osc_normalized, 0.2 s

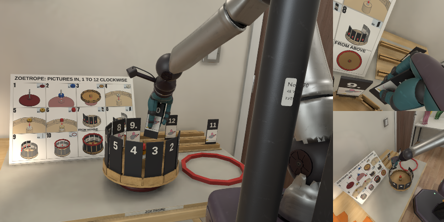R 532 296 159, 1 13 -99, 100 -2 0, 0, tips 15 38 124, 21 53 126, 4 52 125, -12 49 122, -27 49 109. Base. Camera -407 314 460, 96 -7 -26, -5 -100 8

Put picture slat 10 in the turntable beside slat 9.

[-0.017, 0.016, -0.028, -0.001, -0.003, -0.007, 1.00, 0.000, 0.000, 0.000, 0.000, 0.000, 0.000, 0.000, 0.000, 0.000, 0.000, 0.000, 0.000, 0.000, 0.000, 0.000, 0.000, 0.000, 0.000]
